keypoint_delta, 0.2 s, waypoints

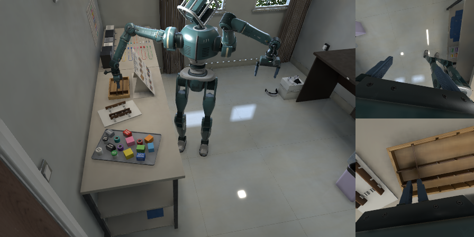R -505 1092 1581, -1 100 0, -19 0 98, 13. L 563 768 1240, 0 100 0, -98 0 21, 110. Base. Camera 1984, 0 68 73, 100 0 0

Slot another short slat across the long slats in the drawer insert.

R513493446503500500499501499 L500500500 B500500500
